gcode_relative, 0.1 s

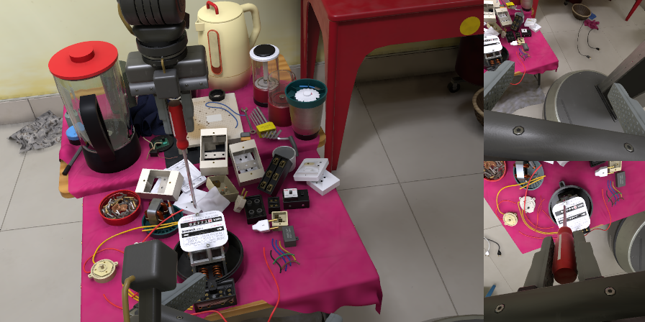R 455 -383 305, 0 0 -100, -100 3 0, 22. L 369 45 428, -45 -74 -49, -87 50 5, 110. Camera 371 296 808, -1 -75 -66, -99 8 -9

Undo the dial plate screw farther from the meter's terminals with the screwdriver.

T1 G91 G1 X-1.2 Y1.0 Z0.1 A0.2 B-0.4 C-12.1 S0.0
